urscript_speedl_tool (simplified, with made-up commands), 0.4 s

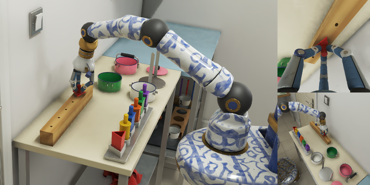R -166 793 1602, -15 99 9, -97 -16 20, 14, tips 0 -15 148, 14 8 148, -11 7 148. Base. Camera 885, 4 44 90, 99 -10 0

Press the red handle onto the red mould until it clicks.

speedl(in_tool([0.000, 0.000, 0.000, 0.00, 0.00, 0.00]), a=5)
rq_move(255)
set_thumb([0.000, 0.030, -0.015])
set_index([-0.038, -0.021, -0.021])
set_middle([0.022, -0.013, -0.017])
set_base([0.000, 0.000, 0.000])
